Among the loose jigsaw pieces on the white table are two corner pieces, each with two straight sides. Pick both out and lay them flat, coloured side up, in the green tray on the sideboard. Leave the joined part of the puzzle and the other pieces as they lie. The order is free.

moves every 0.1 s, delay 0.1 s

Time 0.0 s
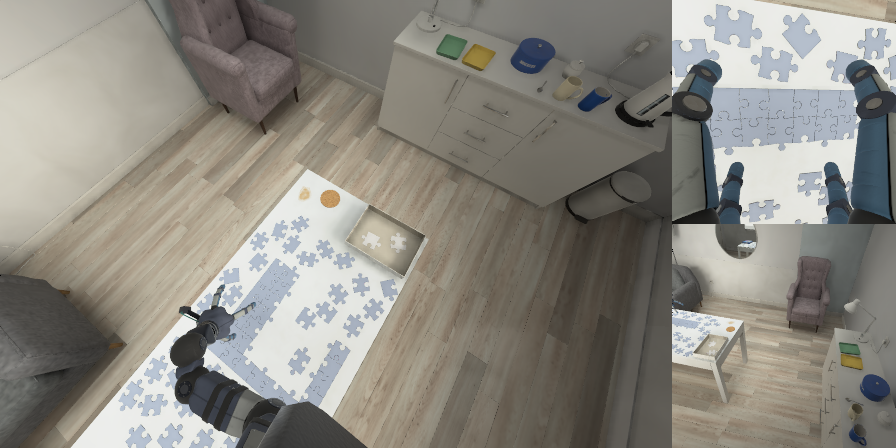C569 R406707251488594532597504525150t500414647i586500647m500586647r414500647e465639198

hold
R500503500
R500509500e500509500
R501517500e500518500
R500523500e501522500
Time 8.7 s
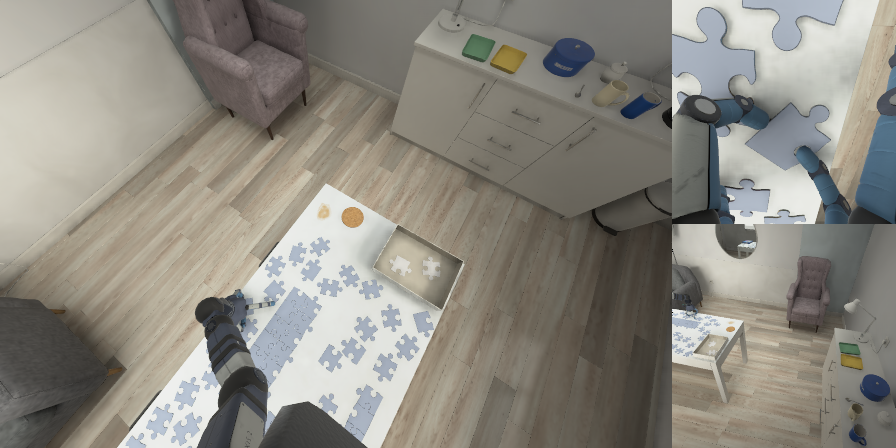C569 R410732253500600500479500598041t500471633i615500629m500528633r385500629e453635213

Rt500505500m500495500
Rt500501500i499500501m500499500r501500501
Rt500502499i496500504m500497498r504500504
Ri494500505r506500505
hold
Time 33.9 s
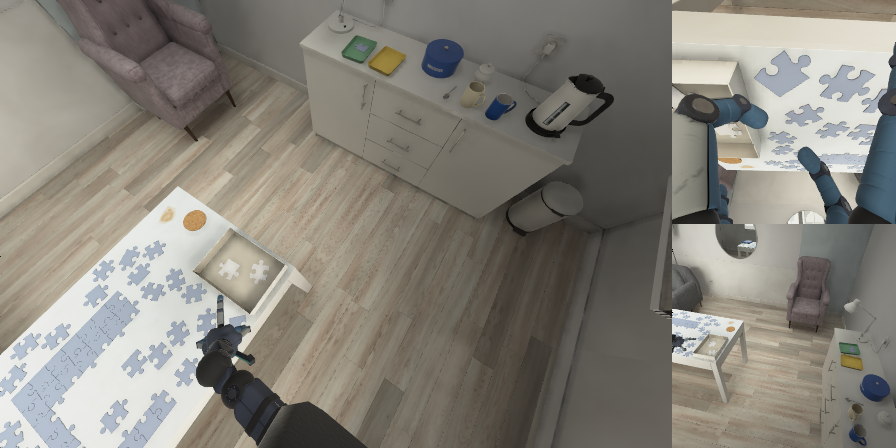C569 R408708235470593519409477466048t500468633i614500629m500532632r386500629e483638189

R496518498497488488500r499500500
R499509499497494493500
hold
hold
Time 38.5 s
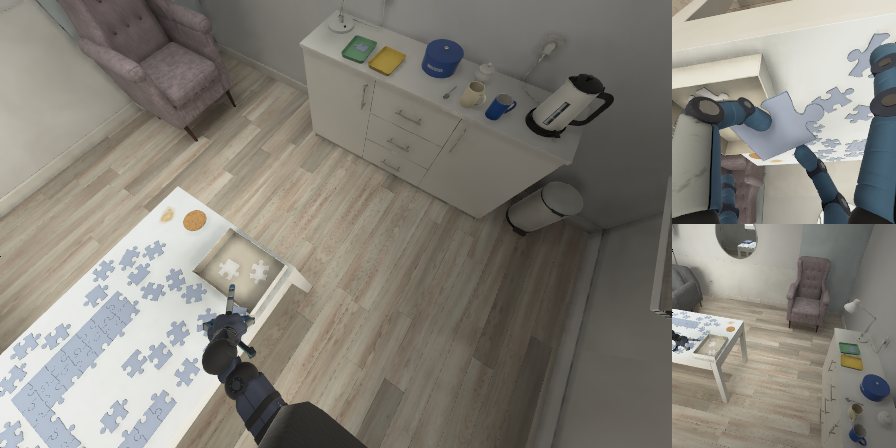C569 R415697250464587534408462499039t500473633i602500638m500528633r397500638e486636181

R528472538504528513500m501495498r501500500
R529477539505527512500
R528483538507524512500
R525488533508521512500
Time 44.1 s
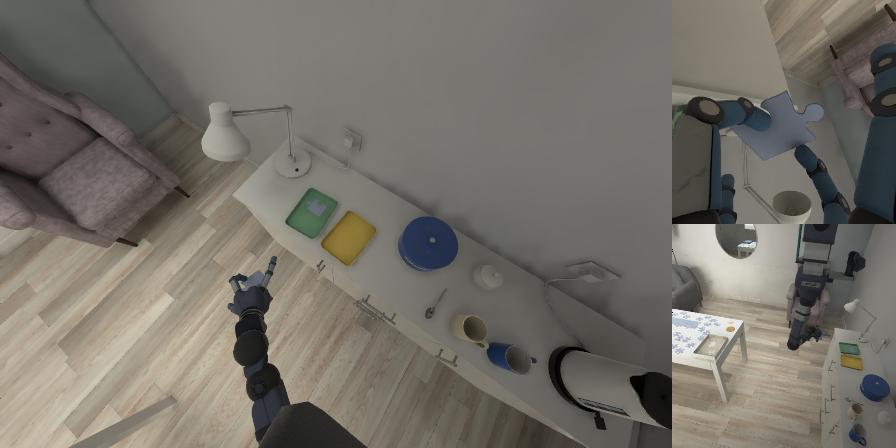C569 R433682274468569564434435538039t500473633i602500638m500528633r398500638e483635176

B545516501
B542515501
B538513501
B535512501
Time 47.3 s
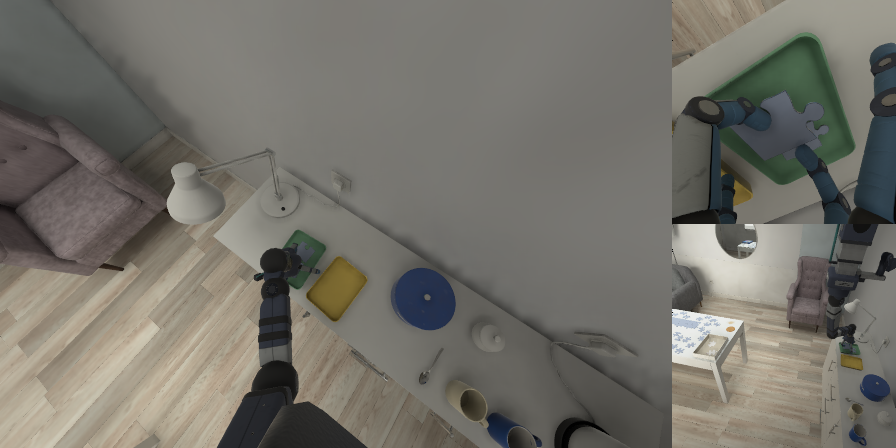C569 R458708293498599514532488594039t500472633i602500638m501527633r398500638e468636219

hold
R500500499
hold
R499502500
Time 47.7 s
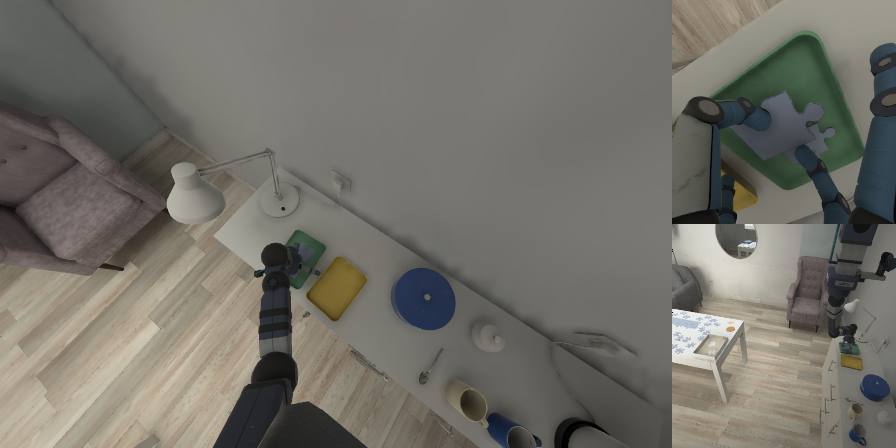C569 R458708293499599511533490594039t500472633i602500638m500527633r398500638e468635220

R499510501496499499500
R498517502492499499500
R499517503493500499500
R501515500495500499500
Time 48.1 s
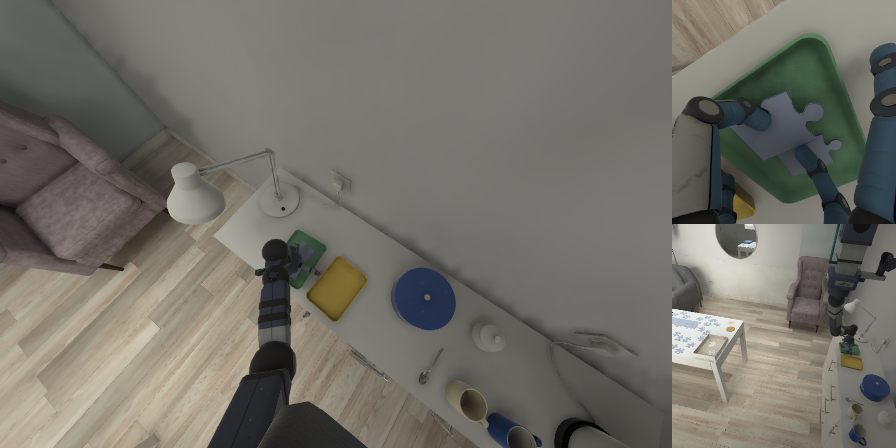C569 R458714293500600503532497595039t500472633i602500638m500527633r398500638e467633227

R502512498
R502508500499500500500
R501505500
Rt500502499m500497499
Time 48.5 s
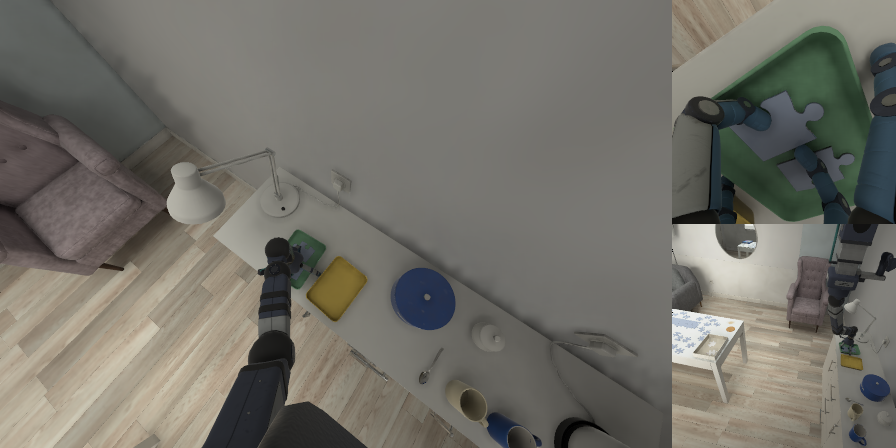C569 R458718293500600500532500595039t500472633i603500638m500527633r397500638e466632231

Rt500501500m500499500
Rt500499500m500501500
hold
Rt500498500
Rt500498500m500502500
Rt500496500m500504500
Rt500496500
hold
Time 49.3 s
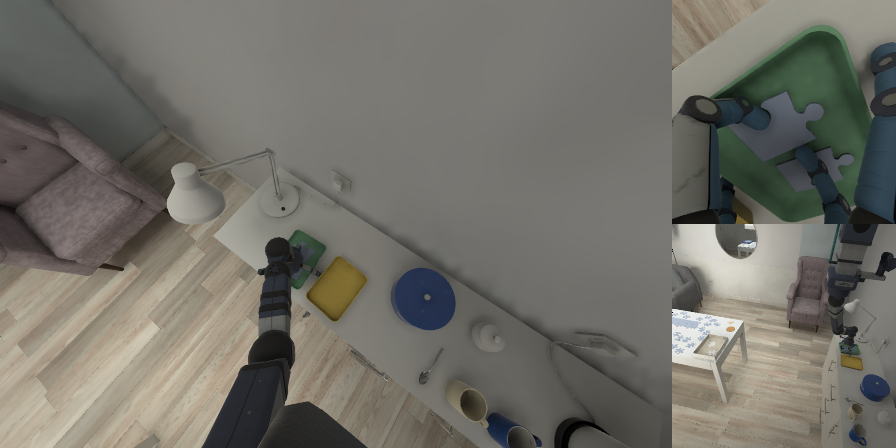C569 R458718293500600500532500595045t500469633i603500638m500530633r397500638e466632231

Rt500498500
Rr501500501
Rt500500501
Ri499500501
Rt500501500
Rt500501500
R500499500
R500493500
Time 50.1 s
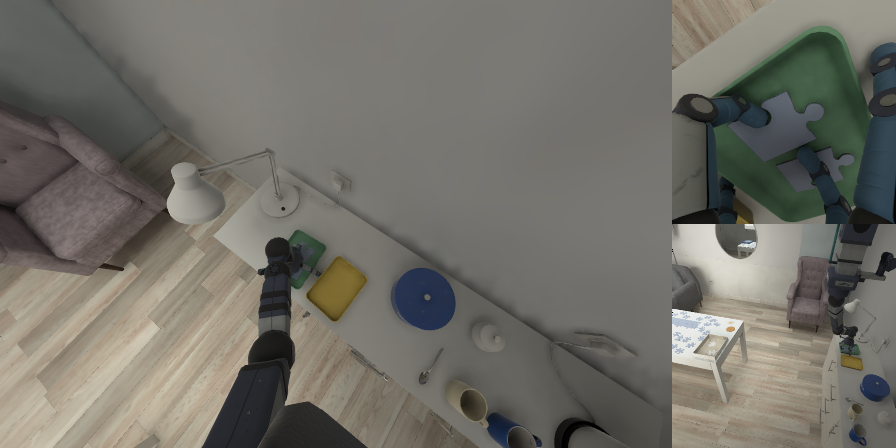C569 R458718293500600500532500595048t500468633i603500638m500532633r397500638e466632230

R500488499501500500500
R500487499506500501500i505500496r495500497
R500489499511500502500i509500494r491500494
R500489498514500502500i510500493r491500493
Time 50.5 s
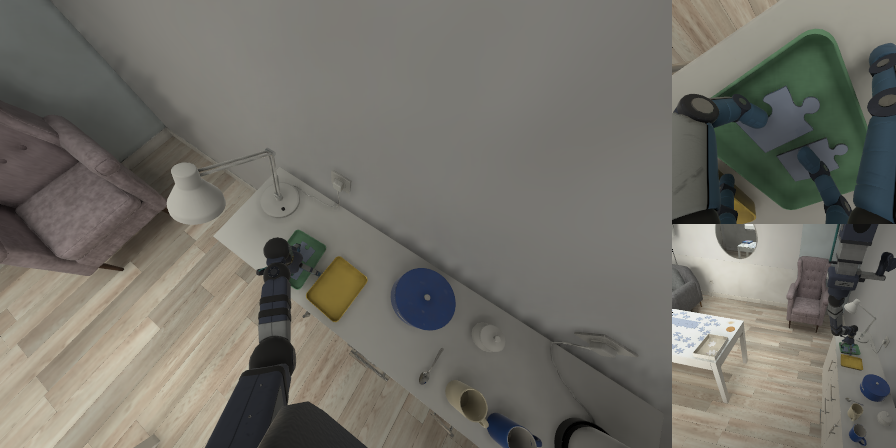C569 R458713293499600506532494594048t500468633i604500637m500532633r395500637e468635222

R500486498516500502500t500498502i507500495m500502502r494500495
R500484496517500502500t500495506i503500497m500506506r496500497
R500481496517500502500t500493508i502500498m500509510
R500476495517500503500t500492510i502500498m500510511
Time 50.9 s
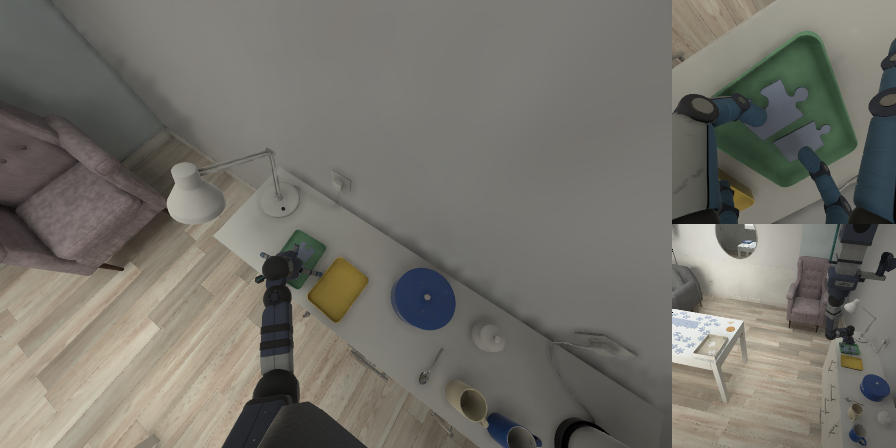C569 R458707292496595530533473591055t500465637i612500631m500536637r388500632e470638206

R500471494517500503500t500491508i504500496m500510508
R501466490517500502500t500490504m500510504
R500460486517500502500t500491501m500509501
R500459479517500503500t500494500
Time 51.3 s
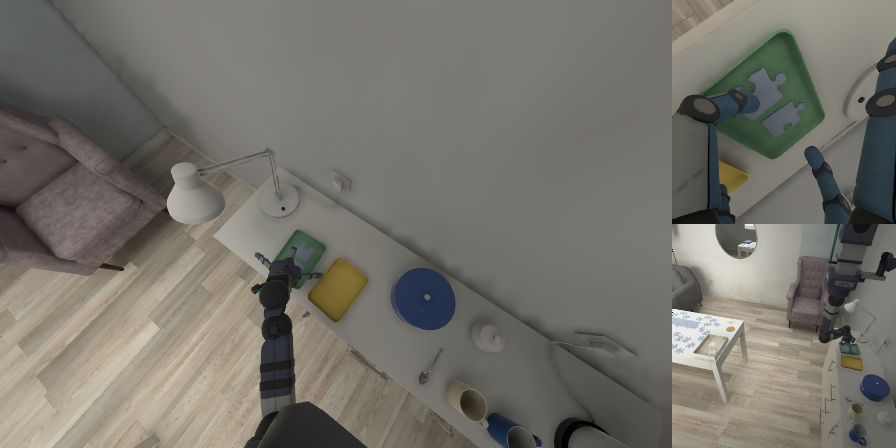C569 R458692289493585553534452581080t500453646i612500632m500548647r386500629e472638187

R499461475517499504500t500495500
R499471476516499504500
R499482480514500503500
R500492488508500502500
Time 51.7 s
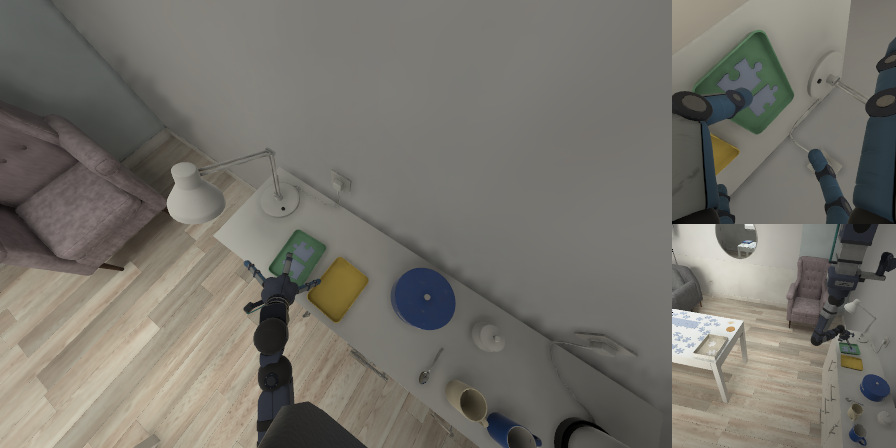C569 R458677280489569571537436568090t500447646i612500632m500553646r386500629e476634167

hold
R500500501501500500500
hold
hold
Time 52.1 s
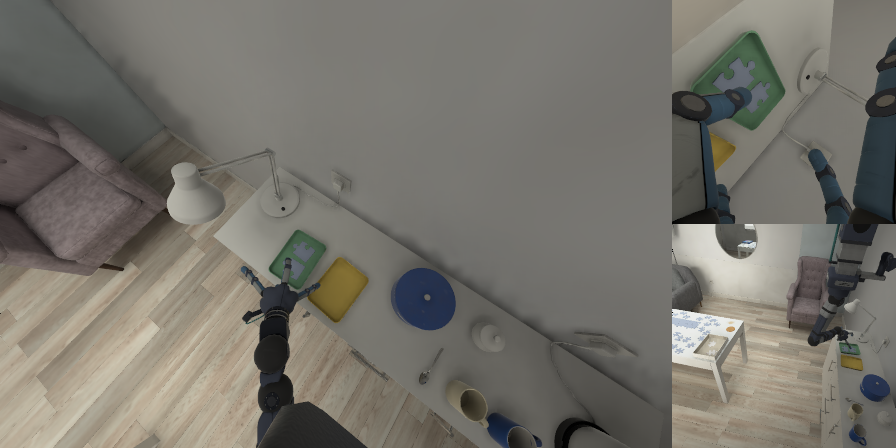C569 R458675278488565575537433564090t500447646i612500632m500553646r386500629e476633165

hold
hold
hold
hold
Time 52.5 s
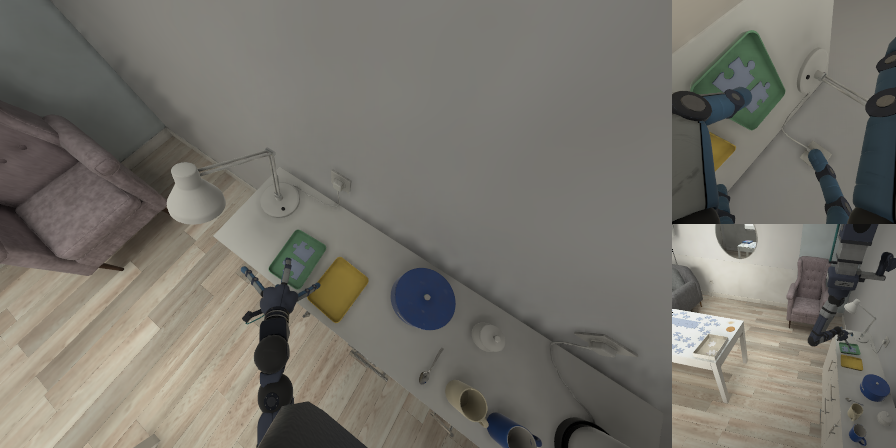C569 R458676278488565575537433564090t500447646i612500632m500553646r386500629e476633165

hold
hold
hold
hold
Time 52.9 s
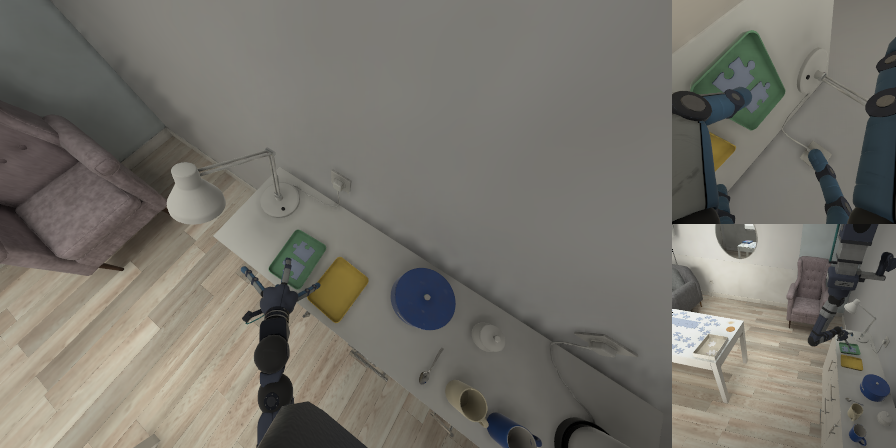C569 R458676278488565575537433565090t500447646i612500632m500553646r386500629e476633165

done
